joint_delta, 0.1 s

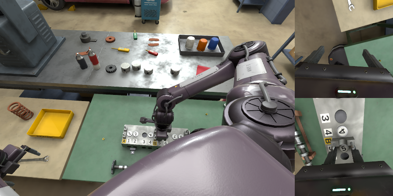R joints 67 65 -113 120 -55 -29 -92, 285 -251 98, 0 0 -100, 77 -64 0, 40. L joints 12 -5 22 98 -28 -110 36, 480 305 182, 0 0 -100, 50 -87 0, 110. Torso joints 834. Base. Head -36 54. Camera 114 -44 790, 47 -35 -81, -59 -81 0

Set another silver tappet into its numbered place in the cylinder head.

R533527522550440515537500 L499500500501500500500500 B500500500
